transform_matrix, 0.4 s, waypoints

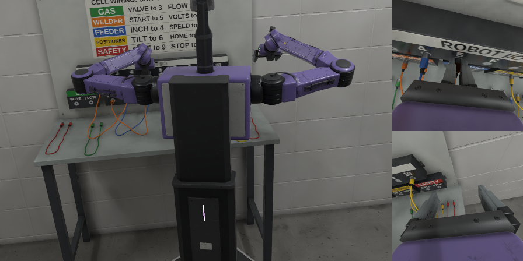R 556 -224 1108, 79 18 -59, 23 -97 0, 94. L 560 379 1032, 68 17 -71, 24 -97 0, 15. Base. Camera -1446 -212 1628, 90 16 -41, 15 -99 -6
right matrix: 0.574 0.225 0.788 0.556 0.130 -0.974 0.184 -0.224 0.809 -0.003 -0.588 1.108; gripper: 0.094
left matrix: 0.690 0.237 0.684 0.560 0.167 -0.972 0.168 0.379 0.705 -0.002 -0.710 1.032; gripper: 0.015
base: 0.000 0.000 0.000

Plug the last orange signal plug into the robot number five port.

right matrix: 0.573 0.225 0.788 0.556 0.130 -0.974 0.184 -0.223 0.809 -0.004 -0.588 1.108
left matrix: 0.690 0.236 0.685 0.558 0.166 -0.972 0.167 0.379 0.705 -0.002 -0.709 1.031; gripper: 0.030
